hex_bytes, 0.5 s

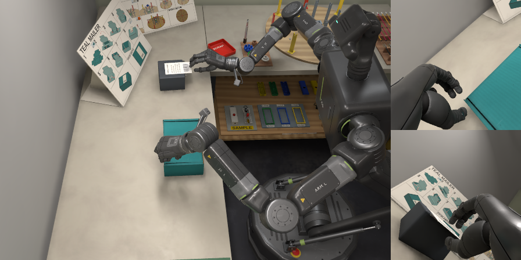R 21 1081 1316, -84 53 16, -54 -84 -7, 22, tips 15 28 125, 23 66 125, 6 66 125, -10 40 66, -21 39 60. L -57 1030 792, 0 98 18, 97 5 -25, 24, tips 15 -27 125, 23 -67 125, 6 -66 125, -10 -40 66, -22 -39 59. Base. Camera 1922, 2 75 66, 100 -2 0

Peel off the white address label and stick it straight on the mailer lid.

8388748B8800800800C7080681B8078007F28008007F28008008008008008008008008027FE800800800BFF800800800800800800800800800800800800800800800800800800
